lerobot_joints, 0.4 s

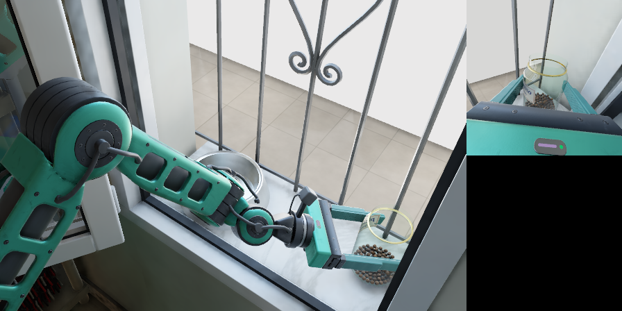R joints 2 46 -11 105 43 -28 45, 989 -418 106, 61 -75 -25, -77 -63 0, 99. Camera 385 -485 840, 58 42 -69, 59 -80 1
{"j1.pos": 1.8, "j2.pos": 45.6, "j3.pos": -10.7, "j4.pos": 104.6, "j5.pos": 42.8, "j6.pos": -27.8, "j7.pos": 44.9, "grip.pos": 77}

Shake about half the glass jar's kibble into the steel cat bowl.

{"j1.pos": -1.6, "j2.pos": 41.8, "j3.pos": -12.7, "j4.pos": 109.4, "j5.pos": 42.6, "j6.pos": -33.7, "j7.pos": 36.3, "grip.pos": 69}
